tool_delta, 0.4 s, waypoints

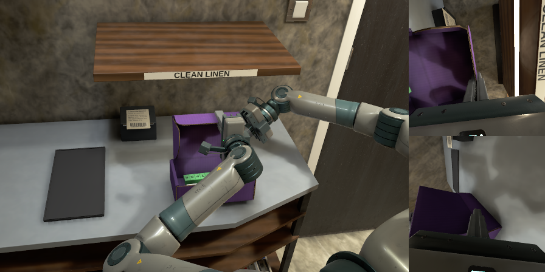R 106 762 957, -71 50 -50, 53 84 11, 0. L 81 627 961, -19 13 97, -2 -99 13, 2. Base. Camera 827, 4 59 81, 100 -6 0

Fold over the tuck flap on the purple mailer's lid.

R499500500500500500500 L500516450519501500519 B500500500
